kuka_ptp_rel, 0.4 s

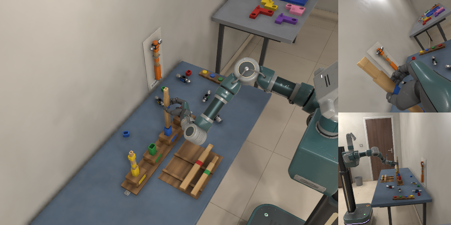R joints 101 -1 -126 85 -143 103 29, 676 15 263, 97 4 -22, 4 -100 3, 21, tips 16 28 124, 24 65 125, 7 64 125, -10 43 56, -22 42 51. Torso joints 616. Base. Camera 96 801 1304, 39 -54 -74, -83 -55 -4

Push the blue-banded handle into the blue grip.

PTP_REL {A1 -0.58, A2 -0.04, A3 -0.30, A4 -0.64, A5 -0.25, A6 -0.45, A7 0.16}
GRIP(6.4)
